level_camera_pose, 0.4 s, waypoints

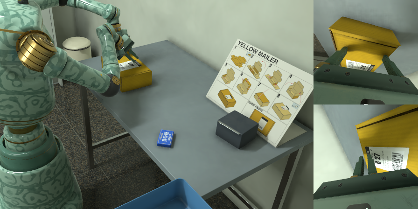R -87 748 1494, 58 74 33, -65 67 -36, 12. L -164 772 1583, 21 93 -31, 86 -3 51, 105. Base. Camera 864, 2 56 83, 100 -3 0
R478687623558574533435567464012 L459693646521593469586497551105 B500500500

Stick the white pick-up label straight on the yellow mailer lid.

R481692624559574533436568464012 L459694646521593470586497551105
